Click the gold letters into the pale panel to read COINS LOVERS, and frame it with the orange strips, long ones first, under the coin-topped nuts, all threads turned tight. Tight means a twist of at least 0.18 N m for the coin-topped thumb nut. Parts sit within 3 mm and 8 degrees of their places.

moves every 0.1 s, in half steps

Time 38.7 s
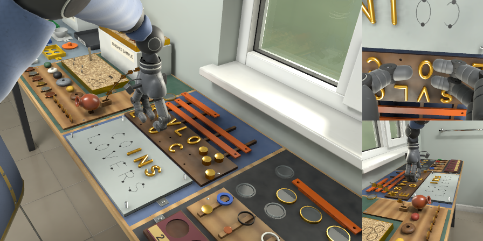C533 R481647471500600499442500581030t500473659i515525660m485525660e457520368

R509522520t500501500
R501518506500500498500
hold
hold
hold
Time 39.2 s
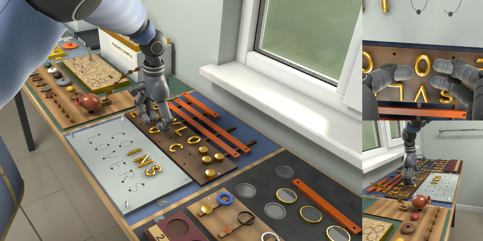C533 R483650474501600499442501581029t500473659i515525660m485525660e458522371

R498510500
R498522498500498498500
R498526498
R498520500
R498510502
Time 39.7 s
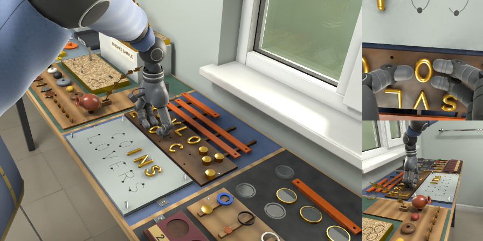C533 R483655473501600499441501581029t500473659i515525660m485525660e461525372

hold
Ri500500501
hold
Rt500504500i500497501m500496501
Rt500505500i500495501
Ri500500501m500495500
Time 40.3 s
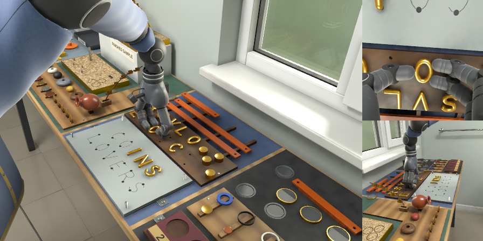C533 R483656473501600500441501581025t500476659i515524660m485523661e461525371

Rt500500499i500499499m500499499
Rt500501498i500497498m500498498
hold
R498498502t500503499m500497499
R498482502i500498500
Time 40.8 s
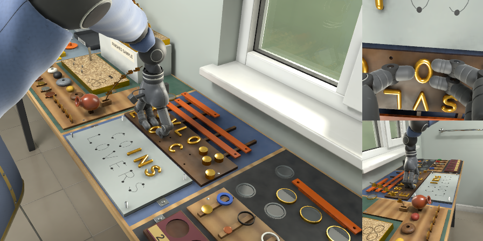C533 R483655473501600499441501581024t500476658i515523659m485522660e461525372

R494466497
R475456482e478474472
R454458462t500504498i500497499m500497499e475470453
R434472445500502500500e480476438
R426490435t500505498i500496499m500496499e487486433
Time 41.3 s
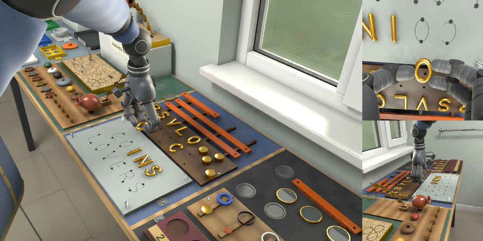C533 R472647463502600500442501581023t500476659i515522660m485522660e455518362

R433506440e495494442
R445514454t500506497m500496499e501500460
R466522474i500496499m500496499
R486524490
R496516499
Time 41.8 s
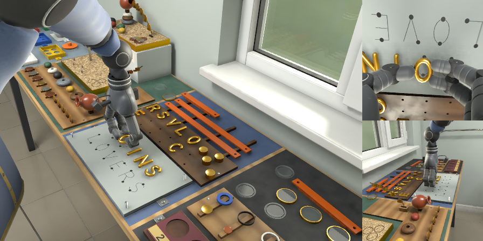C533 R462652454502600500442501581023t500476659i515522660m485521660e455518352

hold
hold
hold
R498502502500498500500
R498508502500496500500
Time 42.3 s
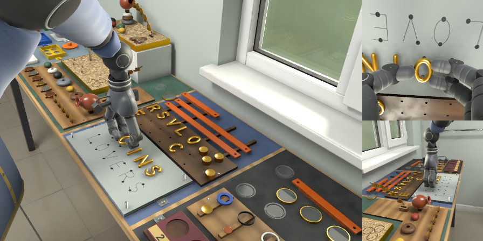C533 R462652455502600500441501581023t500476659i515522660m485521660e456519353

R498510502500496500500
R498508502
hold
hold
R498498502
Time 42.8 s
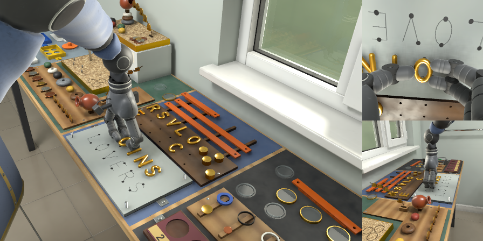C533 R462654455501600500440501580023t500476659i515521660m485521660e457519353

R500490502
R500488502
hold
hold
hold
R498502502500498500500
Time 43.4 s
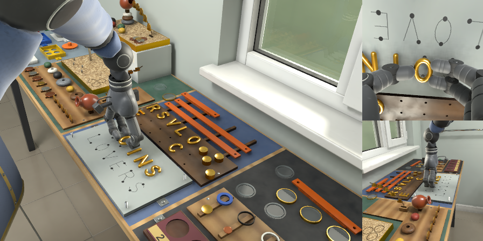C533 R462652455502600500440501580023t500476659i515522660m485521660e456519353

R498506502
R498508502
R498506502
hold
hold
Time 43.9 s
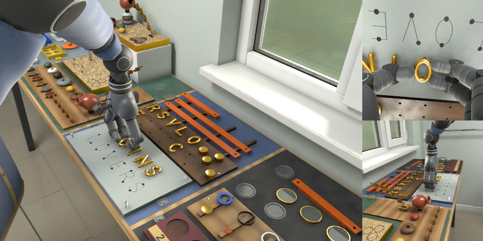C533 R462654455501600500439501579023t500476659i515522660m485521660e457520353

Rt500505498i500497499m500497499
Rt500502500i500499500m500499500
Rt500499500i500501500m500501500
Rt500498500i500502500m500502500
Rt500496500i500503500m500504500
Ri500503500
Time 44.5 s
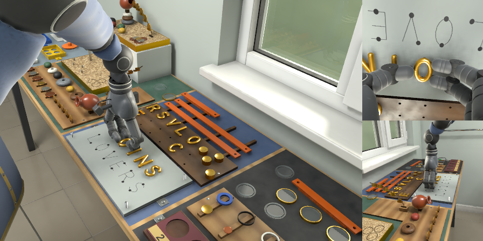C533 R462654455501600500439501579027t500474659i515524660m485523660e457520353

hold
hold
hold
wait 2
R498488502
R500480500498500500500
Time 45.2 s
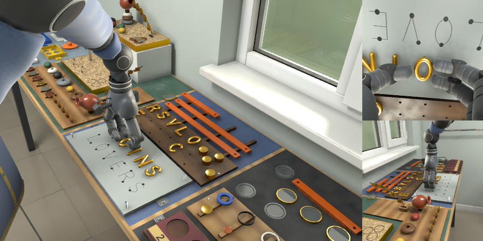C533 R462652455502600500439501579031t500472659i515526660m485526661e457520353

R503480492494500497500e481482505
R508486487491502494500e475478516
R511492482487504492500
R513498480485506491500
R509510485489504494500
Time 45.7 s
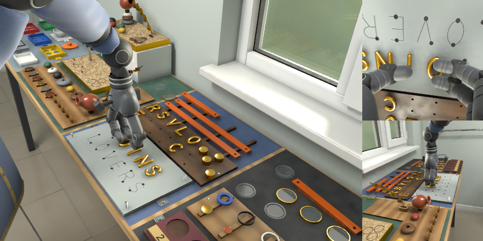C533 R466651450507599490442512580031t500472659i515526660m485526661e451514357

R503518494
R498520500498500498500t500501500
R498522502
R498528502
R498532502m500503503
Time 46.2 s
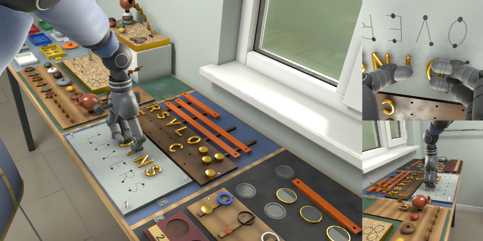C533 R465653450507599491442512581026t500473659i515522656m485522656e452516359

R498532500i500505505m500505505
R500528498i500506507m500507507
Rt500499500i500508509m500509508
Ri500509510m500510509
R501524496t500505500i500504508m500504507
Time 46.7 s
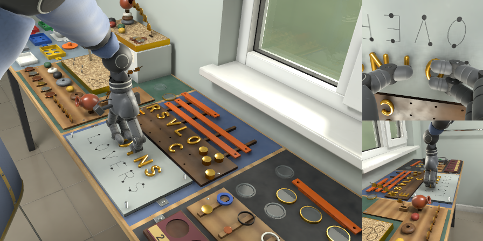C533 R465653451507599492442511581026t500473659i515521656m485521656e453516358

R500514498t500507500i500501505m500501505
R502498498i500499504m500499504e487490516
R516476499496500497500t500504500i500498503m500498503e481482505
R534456502498500500500i500497501m500497501e481482493
R560458506504500503500t500500499i500499499m500499499e498496486
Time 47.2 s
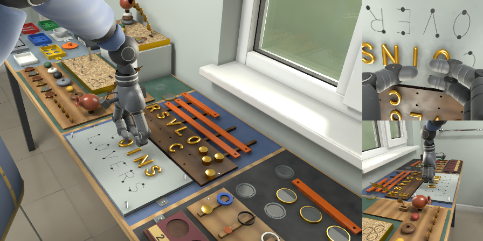C533 R471647450506599491442511580016t500481659i515519660m485519660e450514357

R584476510508500503500t500503498i500498499m500498499e519514485
R596494510507500505500t500499500i500499500m500499500e530526489
R592502509507500505500t500501500i500498500m500498500e531528495
R578508509508500503500t500503499i500497499m500497499
R558512507506498501500t500499501i500501501m500501501
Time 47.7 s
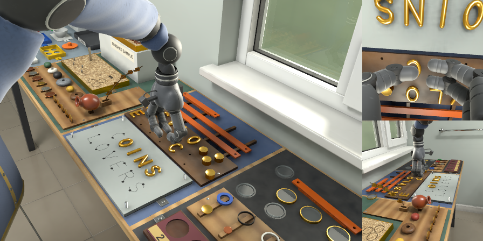C533 R494647453501600498441502581011t500483657i515517659m485517659e457519355

R532520505t500499501i500500501m500501501
R512522504m500501501
R500512502
hold
hold
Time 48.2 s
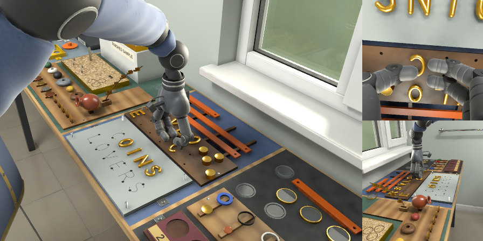C533 R497650453501600499441502580014t500481659i515517660m485518660e460523355

hold
R498510502
R498520502502500500500
R498524502
R498518500
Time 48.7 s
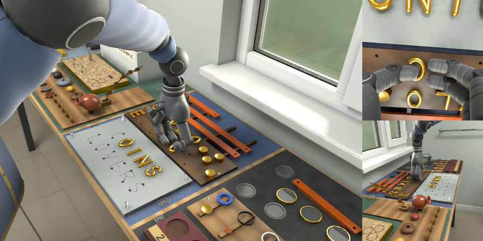C533 R497654453501600500441501580014t500481659i515517660m485518660e462525354

R498510502e503504507
Re501500506
hold
hold
Rt500504500i500496500m500496500
Rt500505500i500495500m500495500
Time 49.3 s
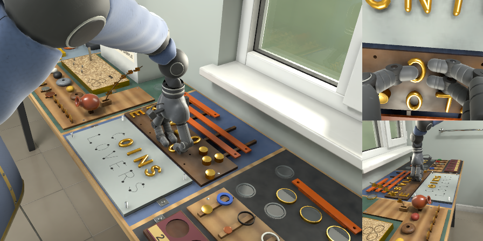C533 R497655453501600500441501581012t500482658i515517660m485517660e462525355

Ri500495500m500495500
Rt500504500i500495500m500495500
Rt500503500i500495500m500495500
Rt500503500i500495500m500495500
Rt500500499i500500499m500500499
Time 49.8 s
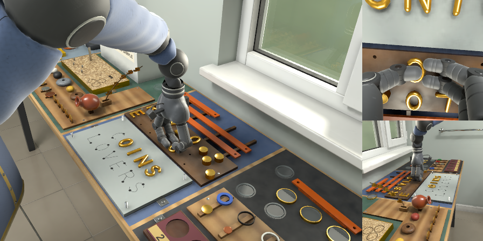C533 R497655453501600500441501580000t500487659i515510661m485510661e462525355

Rt500502498i500499498m500499498
R498496502
R498484502i500497499m500498499
R493468503t500503499
R474458510m500497499
R453456517t500504498i500497499
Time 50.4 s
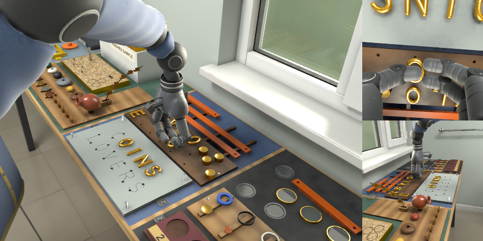C533 R495650454501600500441501580000t500487658i515510660m485510660e460522354

R427470525e478482509
R410486532500502500500t500505497i500496498m500496498e483486515
R403498535e493492519
R403500535e496496522
R403498533500502502500e496498524
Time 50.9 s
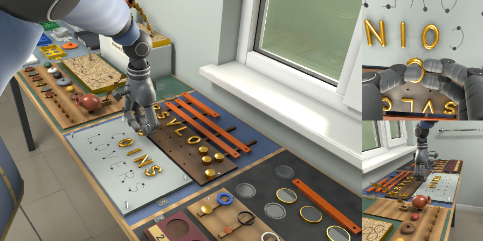C533 R474646461502600500441501581000t500488658i515510660m485510660e455518358

R408500531e496498524
R422508528e500502524
R440516523
R466522513
R487522506
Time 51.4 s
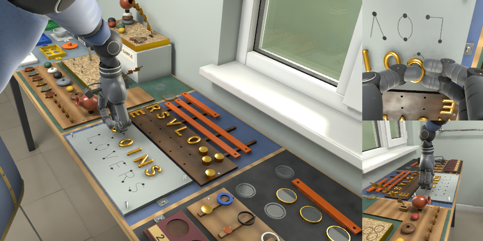C533 R454649467501600499442501582000t500488658i515510660m485510660e455518364

R496514501
hold
hold
hold
R498504502500502500500
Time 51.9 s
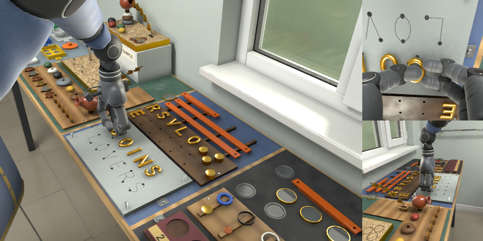C533 R453652467501600500442501582000t500488658i515510660m485510660e456519365

R498510502500504500500
R498510502500504500500
R498508502
hold
hold
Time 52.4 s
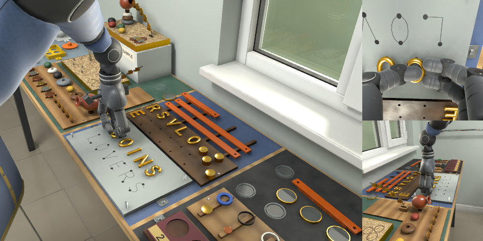C533 R453654467501600500444501583000t500488658i515509660m485510660e458521365

hold
Rt500503498i500498499m500498499
Rt500500499i500499500m500499500
Rt500498500i500502500m500502500
Rt500497500i500503500m500503500
Rt500496500i500505500m500505500
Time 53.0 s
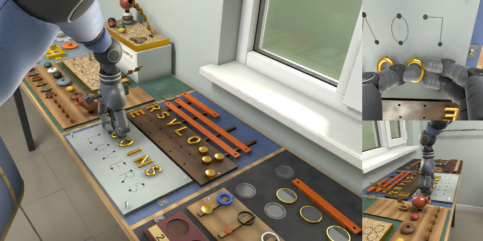C533 R453654467501600500444501583003t500486658i515511660m485511660e458521365

Rt500495500i500507500m500506500
hold
hold
hold
hold
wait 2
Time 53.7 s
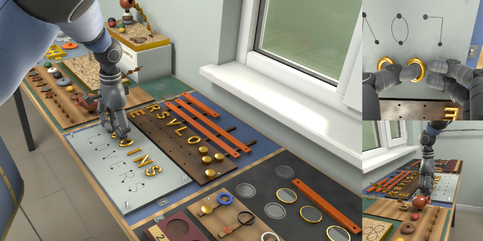C533 R453654467501600500444500583014t500481658i515518660m485517660e458521365

R498494502
R498484502
R503480496496500497500
R508482489493498495500
R511488482489496492500e471476516
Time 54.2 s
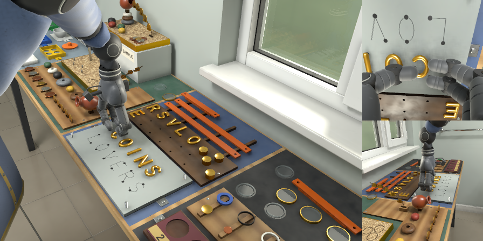C533 R454651466502600498444503583014t500481658i515518660m485517660e455518366

R516494474485496491500e468474523
R516502478487498492500e476482524
R508514489
R501520496496500497500
R498520502
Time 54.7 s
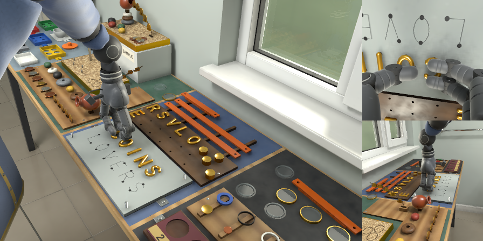C533 R457652461507599490442512581013t500481658i515517659m485516659e451515370

R497524504i500501502m500501502
R498528502m500503503
R498528500i500504505m500505505
Ri500506507
Ri500508508m500508508
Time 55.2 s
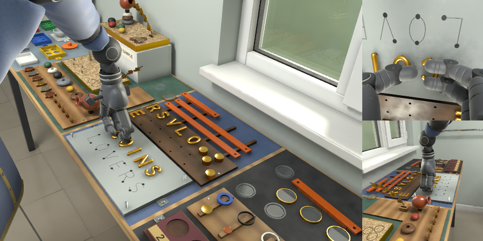C533 R457654463507599491442512581009t500481658i515513655m485512655e452516371

Ri500509510m500510509
Rt500500501i500510510m500511510
R501518496t500494501i500518511m500519510
R500504498i500520510m500521510
R507484507t500496500i500521510m500522509e484488510
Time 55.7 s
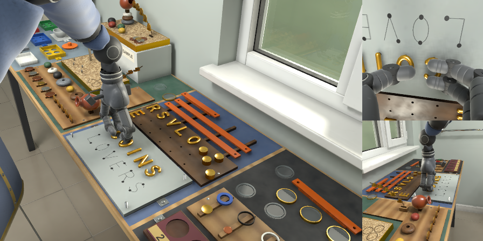C533 R458652462507599491443512581021t500476659i515520660m485520660e452516370

R516460525498500500500i500520509m500520508e478482513
R533456544500500500500i500514504m500513503e486490522
R555472562504500501500i500496497m500496497e504508535
R569492572506502503500i500489494m500489495e519522546
R573498577508502503500i500489495m500489496e522528550
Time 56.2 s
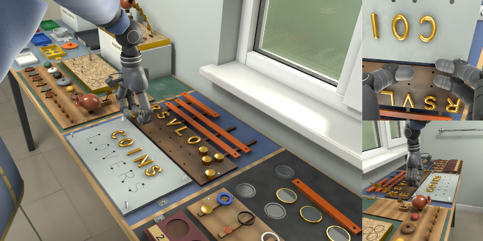C533 R471646476504600493443508582030t500475659i515528662m485528662e451516377

R573498577508500503500i500494497m500493497e522530552
R569500574508500503500e520534552
R564504569506502501500
R553510559506502501500
R536516540506500501500
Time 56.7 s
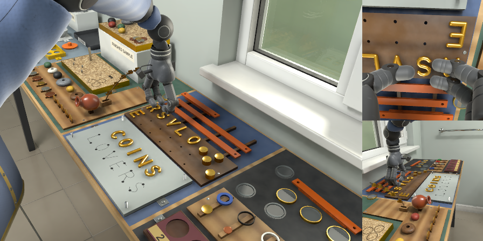C533 R487647493501600497444503582025t500476659i515524660m485524660e455525391

R517522519
R503518505
R500508502
hold
R498498500
hold
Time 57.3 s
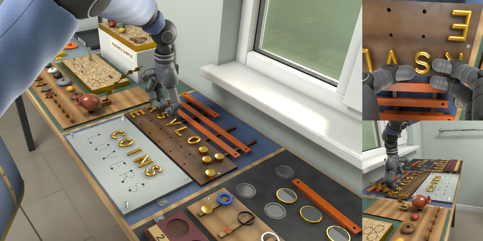C533 R489651496501600499443501582025t500476659i515524660m485524660e458528393

hold
R498508500500498500500
R496518499500496500500
R498522500
R498520500
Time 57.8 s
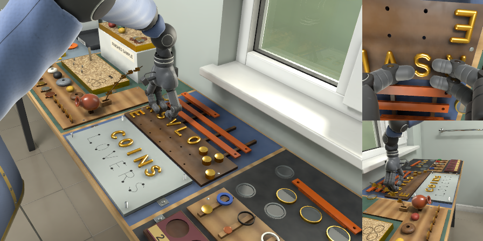C533 R489654496501600499442501581025t500476659i515524660m485524660e459529393

hold
hold
R498504500t500499500
hold
hold
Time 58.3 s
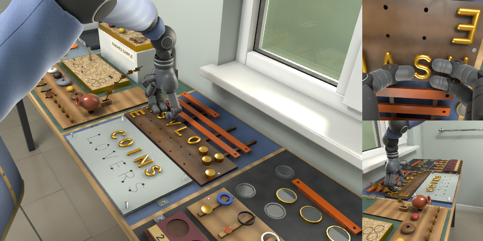C533 R489655496501600499442501581026t500475658i515524660m485524660e459530393

Rt500503501i500496500m500497500
Rt500505501i500495500m500495500
Ri500495500m500495500
Rt500504500i500495500m500495500
Rt500503500i500495500m500495500
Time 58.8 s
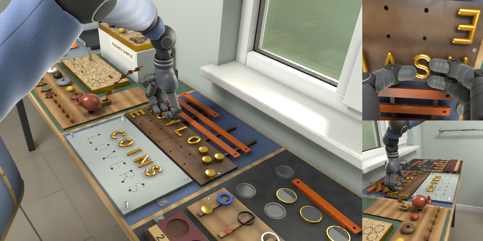C533 R489655496501600499442502581018t500479659i515519660m485519660e459530393

Rt500499500i500495500m500500499
Ri500495500
Rt500502499i500499499m500498499
Rt500504498i500498498m500496499
Rt500506497i500496497m500494498
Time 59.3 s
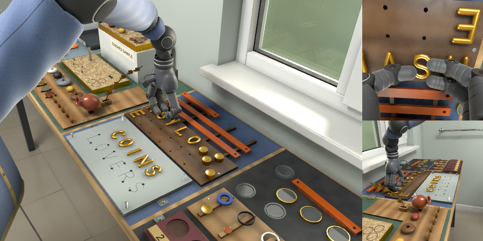C533 R489655496501600499442502582015t500479658i515516660m485517660e459530393

R498500500
R498486500t500506498e494492497
R497470495
R492456472
R489456445
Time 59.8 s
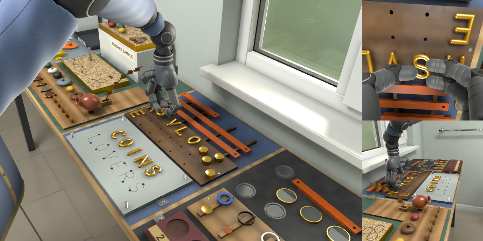C533 R489650493501600499442501581013t500480659i515514659m485517660e457526390

R487468419
R484486402e501476409
R481496394e499480405
R479498395e497484404
R481498395i500498500m500495498e497488406
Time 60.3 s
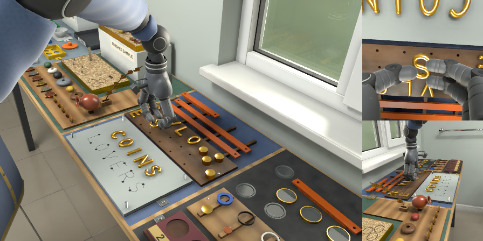C533 R485646467501600500442501581013t500480659i515514659m485517660e456520365

R481498395e493490406
R481498395e489492405
R481498395e485494406
R481498395e481496408
R480498397e479498407
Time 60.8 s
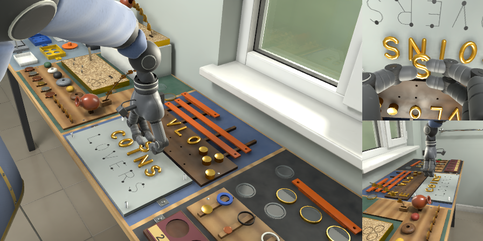C533 R480646438501600500442501581013t500480659i515514659m485517660e452517337

R482498398e475500407
R482498400e472502408
R484506412e478506423
R487514431
R493522458t500506496i500499500
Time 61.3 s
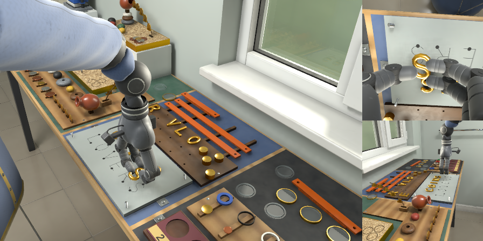C533 R476647415501600500442500581013t500480659i515514659m485517660e446518314

R496524485
R498516500
R498504502
hold
hold
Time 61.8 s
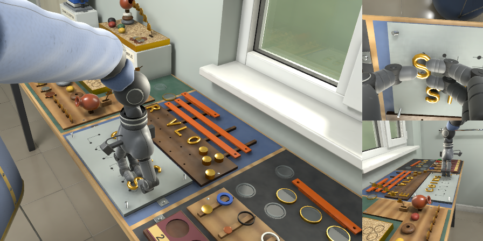C533 R476652411501600499442501581013t500480659i515514660m485517660e448520313

R500502502500506500500
R501506504500512500500
R502508502498510500500
R500508502
Ri500500501m500494498
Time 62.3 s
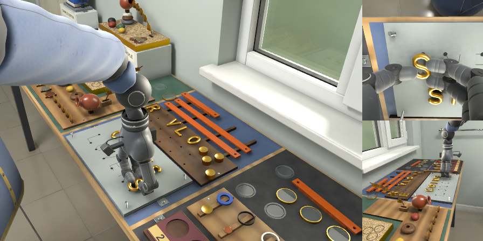C533 R476653411501600499447502585013t500480659i515514660m485517660e449521314

R498502502
hold
hold
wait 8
Rm500493497
Rt500502499m500497499
